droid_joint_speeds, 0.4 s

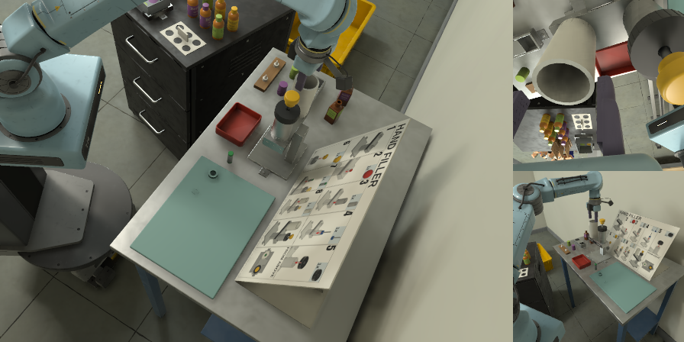R joints -27 59 -77 64 20 113 145, 677 -32 1058, 0 0 -100, -60 -80 0, 67. Torso joints 501. Base. Camera 480 -621 1689, 13 50 -86, 99 -2 14

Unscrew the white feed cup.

[-0.03, 0.07, 0.00, 0.09, 0.12, -0.12, 0.02, 0.07, 0.000, 0.000, 0.000, 0.000]
